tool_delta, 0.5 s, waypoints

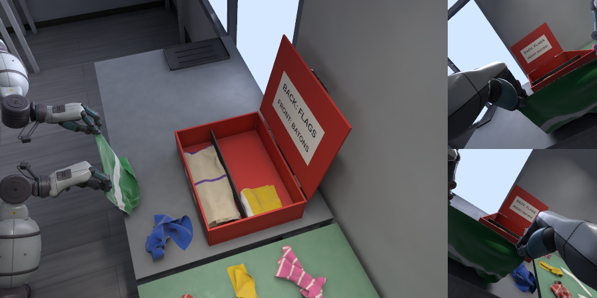R -380 1027 679, 48 86 20, 80 -52 30, 0, tips 21 51 154, 30 66 156, 6 62 155. L -452 1025 907, 49 86 14, -82 51 -25, 0, tips 20 -50 154, 30 -63 155, 6 -62 156. Base. Camera 1254, 0 78 63, 100 0 0

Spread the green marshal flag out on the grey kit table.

R493532429521497503500t502520493i499486495m500494497 L503469429480498497500t503481494i499513495m501507496 B501500500
